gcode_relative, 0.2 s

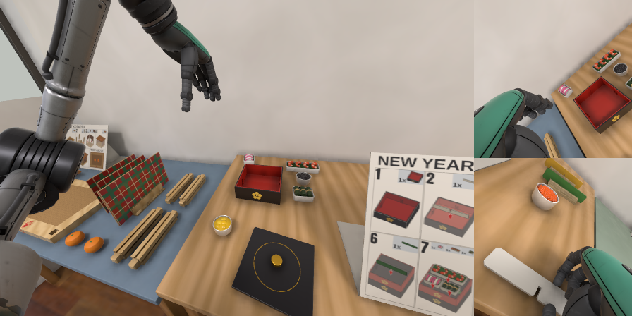R 404 -746 6, 3 -2 -100, 100 7 3, 14, tips 17 25 107, 18 66 108, 6 43 65, -10 41 59, -22 40 53. L 486 251 383, 0 0 -100, -100 0 0, 96, tips 15 12 123, 21 -106 124, 4 -106 125, -13 -107 122, -28 -104 102. Base. Head 23 19. Camera 177 36 436, 79 37 -49, 38 -92 -8

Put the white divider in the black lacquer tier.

T1 G91 G1 X0.1 Y-0.1 Z8.2 A0.0 B0.0 C0.0 S0.0
T1 M100 (middle) 0.0 1.0 -0.5
